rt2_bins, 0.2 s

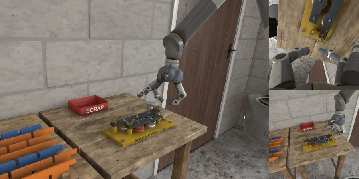R 476 -74 81, 1 3 -100, 99 -12 1, 26, tips 0 -26 158, 30 125 157, 0 24 160, -30 125 157. Base. Camera 271 875 436, 34 -89 -30, -92 -38 7

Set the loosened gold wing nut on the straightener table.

0 121 138 129 135 127 76 209 128 128 128 128 128 128 128 128 128 128 128 128 128 128 128
